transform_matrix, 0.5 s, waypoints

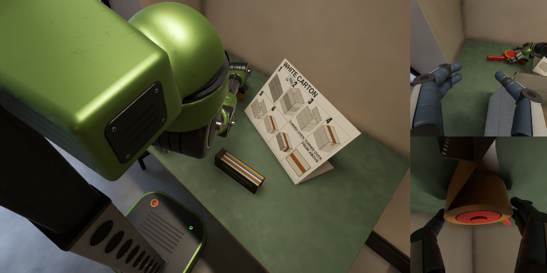R 778 8 44, 30 54 -79, -87 49 0, 112, tips 0 -65 146, 12 64 147, -12 64 147. L 463 320 313, 86 -12 -50, -13 -99 0, 60, tips 0 39 146, 12 -38 147, -12 -38 147. Base. Camera -102 -385 855, 49 31 -81, 54 -84 0
right matrix: -0.385 -0.873 0.299 0.778 -0.686 0.488 0.539 0.008 -0.617 0.003 -0.787 0.044; gripper: 0.112; thumb: 0.000 -0.065 0.146; index: 0.012 0.064 0.147; middle: -0.012 0.064 0.147
left matrix: 0.497 -0.134 0.858 0.463 -0.068 -0.991 -0.115 0.320 0.865 -0.001 -0.501 0.313; gripper: 0.060; thumb: 0.000 0.039 0.146; index: 0.012 -0.038 0.147; middle: -0.012 -0.038 0.147
base: 0.000 0.000 0.000

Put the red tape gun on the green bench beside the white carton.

right matrix: -0.385 -0.872 0.301 0.777 -0.687 0.489 0.538 0.008 -0.616 0.000 -0.788 0.036; gripper: 0.089; thumb: 0.000 -0.050 0.147; index: 0.012 0.052 0.148; middle: -0.012 0.054 0.148
left matrix: 0.496 -0.134 0.858 0.462 -0.068 -0.991 -0.115 0.320 0.865 -0.001 -0.501 0.313
